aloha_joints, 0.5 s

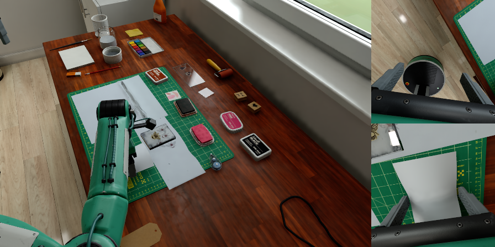R joints 18 80 -20 112 80 -92 70, 459 -510 47, 0 0 -100, -71 -71 0, 95. L joints 115 12 -93 79 -66 97 -112, 587 -22 324, 0 0 -100, 0 -100 0, 110. Torso joints 503. Camera 29 -838 746, 66 21 -72, 31 -95 0
[2.014, 0.206, -1.625, 1.375, -1.153, 1.691, -1.959, 1.00, 0.317, 1.399, -0.347, 1.947, 1.404, -1.606, 1.214, 0.87, 0.503]

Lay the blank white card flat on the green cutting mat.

[2.013, 0.205, -1.625, 1.374, -1.153, 1.691, -1.960, 1.00, 0.291, 1.350, -0.384, 1.944, 1.340, -1.571, 1.241, 0.97, 0.503]
